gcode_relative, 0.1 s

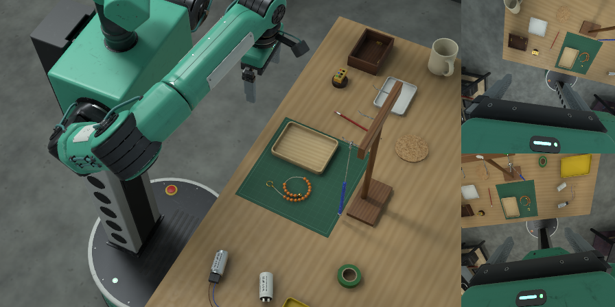R 424 -1 600, 0 0 -100, 0 -100 0, 110. L 451 516 560, 0 0 -100, 0 -100 0, 110. Base. Camera 840 -857 1722, -29 48 -83, 89 44 -5

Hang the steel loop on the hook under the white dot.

T1 G91 G1 X0.1 Y-0.4 Z0.0
T2 G91 G1 X0.1 Y-0.4 Z0.1
